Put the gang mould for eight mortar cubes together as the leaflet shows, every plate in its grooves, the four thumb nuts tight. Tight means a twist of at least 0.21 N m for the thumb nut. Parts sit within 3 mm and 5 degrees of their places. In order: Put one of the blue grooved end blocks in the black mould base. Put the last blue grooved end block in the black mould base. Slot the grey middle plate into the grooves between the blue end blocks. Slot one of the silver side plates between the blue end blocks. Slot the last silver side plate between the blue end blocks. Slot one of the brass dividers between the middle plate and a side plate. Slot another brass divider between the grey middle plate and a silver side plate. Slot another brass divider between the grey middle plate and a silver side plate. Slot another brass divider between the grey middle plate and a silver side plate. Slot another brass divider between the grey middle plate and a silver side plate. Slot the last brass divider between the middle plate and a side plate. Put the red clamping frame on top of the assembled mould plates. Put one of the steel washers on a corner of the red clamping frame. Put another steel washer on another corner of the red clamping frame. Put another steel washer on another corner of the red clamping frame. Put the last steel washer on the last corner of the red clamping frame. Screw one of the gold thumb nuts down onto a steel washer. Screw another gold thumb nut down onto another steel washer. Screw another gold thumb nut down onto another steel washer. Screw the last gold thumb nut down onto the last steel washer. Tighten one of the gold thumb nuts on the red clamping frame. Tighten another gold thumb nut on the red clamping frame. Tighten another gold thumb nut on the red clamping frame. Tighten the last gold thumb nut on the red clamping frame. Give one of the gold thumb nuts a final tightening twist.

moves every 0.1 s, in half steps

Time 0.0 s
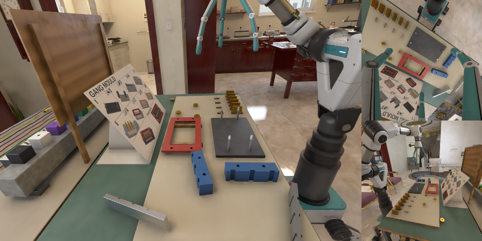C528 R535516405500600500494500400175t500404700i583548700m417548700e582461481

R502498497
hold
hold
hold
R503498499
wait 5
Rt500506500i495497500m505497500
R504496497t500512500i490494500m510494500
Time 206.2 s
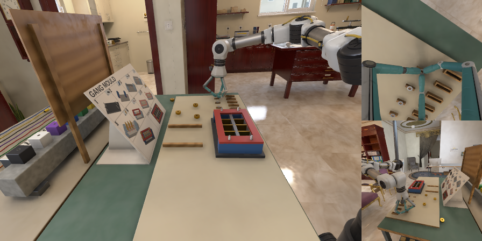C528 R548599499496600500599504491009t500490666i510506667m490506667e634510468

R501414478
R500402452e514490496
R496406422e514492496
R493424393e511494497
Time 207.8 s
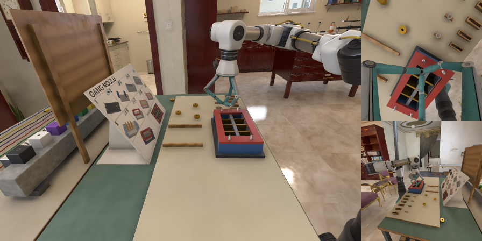C528 R541579421496600501599504491009t500490666i510506667m490506667e619515469

R491498357
R491498357
R489498356
R490500359e356572447
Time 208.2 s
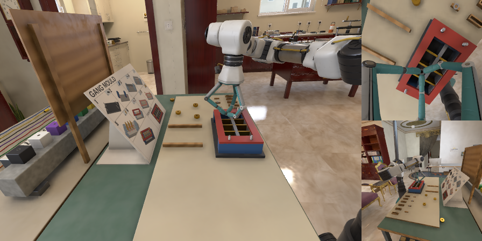C528 R538579397496600501599504491009t500490666i510506667m490506667e595529466

R491502364e361560434
R492504379e384532437
R496508397e412512448
R497516427e449494469
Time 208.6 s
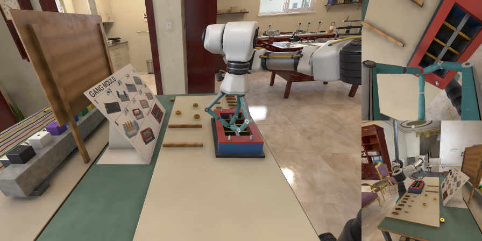C528 R536580377496600501599504491009t500490666i510506667m490506667e573536455

R499522456e478494486
R501518478
R502510492i488495494
hold
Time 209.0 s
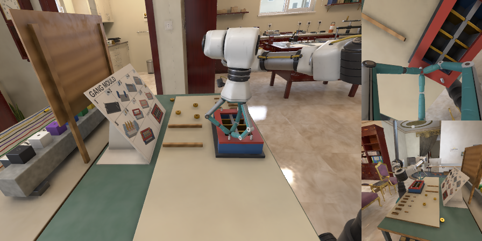C528 R536583374496600501599504491009t500490666i510506668m490506667e569536452

R503500499499500502500
hold
hold
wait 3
R501498498
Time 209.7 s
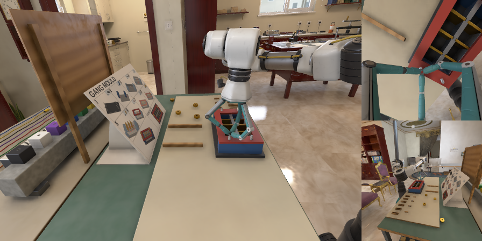C528 R536584374495600500599505491009t500491666i510506668m490506667e569536452

R497498496
R497500496
R497502496
R499502497
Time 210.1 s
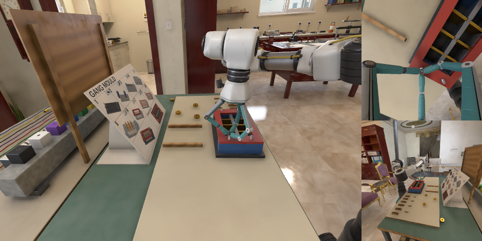C528 R535584374495600500599505490009t500491666i510506668m490506667e569536452

R501504498
R501506498
R501508498
R502510497
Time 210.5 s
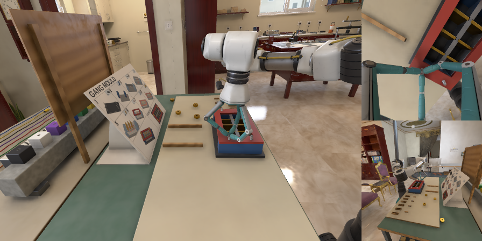C528 R535585374495600500599505491009t500491666i510506668m490506667e569536452

R501498498
hold
hold
R504494497
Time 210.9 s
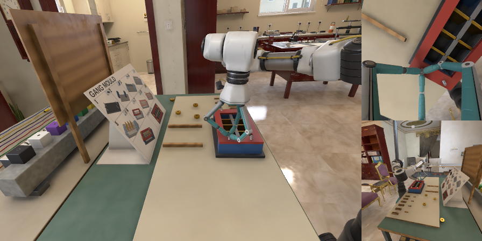C528 R535585374495600500599505490009t500491666i510506668m490506667e569537452

hold
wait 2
Rt500507497i487495493m512493493
R503500499501500498500
R501500498
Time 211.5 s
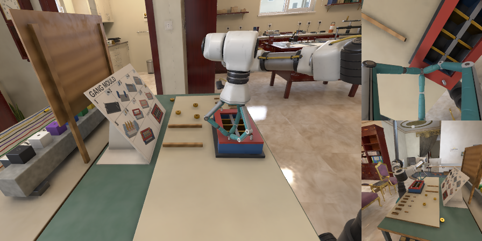C528 R535585374495600500599505491009t500491667i510506668m490506667e569536452

R503500495
R503498495
R504498497
hold
R499498497
